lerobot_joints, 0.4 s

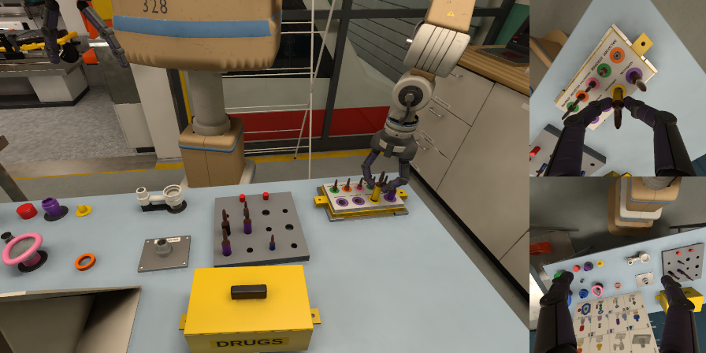R joints 130 17 -99 123 -71 33 108, 282 -130 347, 0 0 -100, 0 100 0, 126, tips 0 -74 146, 0 74 147. L joints 89 80 -119 106 -60 -8 -6, 255 499 77, 0 0 -100, 49 87 0, 12, tips 0 15 145, 0 -14 146. Torso joints 638. Base. Camera 787 295 505, -77 -11 -63, -15 99 1
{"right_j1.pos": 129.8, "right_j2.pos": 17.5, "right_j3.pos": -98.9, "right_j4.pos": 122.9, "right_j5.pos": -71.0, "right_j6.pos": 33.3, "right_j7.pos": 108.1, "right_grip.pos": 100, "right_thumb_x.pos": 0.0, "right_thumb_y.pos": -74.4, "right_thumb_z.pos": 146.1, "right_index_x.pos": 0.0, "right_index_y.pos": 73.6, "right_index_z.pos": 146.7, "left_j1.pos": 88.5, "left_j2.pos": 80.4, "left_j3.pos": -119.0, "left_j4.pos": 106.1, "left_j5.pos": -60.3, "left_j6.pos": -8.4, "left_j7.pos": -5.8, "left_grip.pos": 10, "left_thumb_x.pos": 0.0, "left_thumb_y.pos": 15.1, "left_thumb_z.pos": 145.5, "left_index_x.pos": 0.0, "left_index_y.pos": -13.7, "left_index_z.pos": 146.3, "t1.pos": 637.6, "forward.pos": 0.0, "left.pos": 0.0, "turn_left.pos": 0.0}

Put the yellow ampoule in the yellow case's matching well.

{"right_j1.pos": 129.8, "right_j2.pos": 17.5, "right_j3.pos": -98.9, "right_j4.pos": 122.9, "right_j5.pos": -71.0, "right_j6.pos": 33.3, "right_j7.pos": 108.1, "right_grip.pos": 100, "right_thumb_x.pos": 0.0, "right_thumb_y.pos": -74.4, "right_thumb_z.pos": 146.1, "right_index_x.pos": 0.0, "right_index_y.pos": 73.6, "right_index_z.pos": 146.8, "left_j1.pos": 86.8, "left_j2.pos": 79.5, "left_j3.pos": -119.6, "left_j4.pos": 105.0, "left_j5.pos": -58.1, "left_j6.pos": -8.7, "left_j7.pos": -6.2, "left_grip.pos": 0, "left_thumb_x.pos": 0.0, "left_thumb_y.pos": 5.3, "left_thumb_z.pos": 141.4, "left_index_x.pos": 0.0, "left_index_y.pos": 2.2, "left_index_z.pos": 139.7, "t1.pos": 637.6, "forward.pos": 0.0, "left.pos": 0.0, "turn_left.pos": 0.0}
